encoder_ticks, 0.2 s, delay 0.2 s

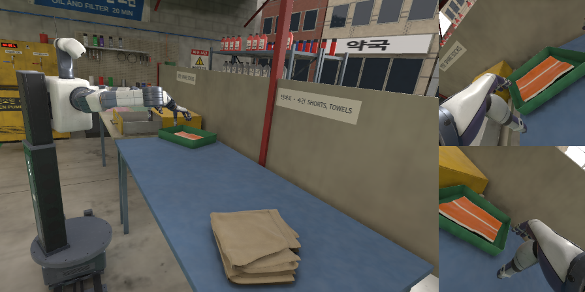R joints 109 59 -114 108 -130 47 -114, 635 -268 202, 27 2 -96, 96 7 27, 95, tips 15 -8 124, 21 102 125, 4 102 125, -13 102 122, -27 100 105. L joints 85 23 -84 104 -145 82 -99, 616 3 202, 27 -6 -96, -96 2 -27, 95, tips 15 8 124, 21 -102 126, 4 -102 125, -13 -102 122, -27 -99 105. Torso joints 660. Base. Camera -447 -1544 580, 73 62 -30, 67 -74 8
3292,2723,749,3280,568,2579,745,95,15,-8,124,21,102,125,4,102,125,-13,102,122,-27,100,105,3011,2313,1095,3230,394,2982,922,95,15,8,124,21,-102,126,4,-102,125,-13,-102,122,-27,-99,105,660,0,0,2048

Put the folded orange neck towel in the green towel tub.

done
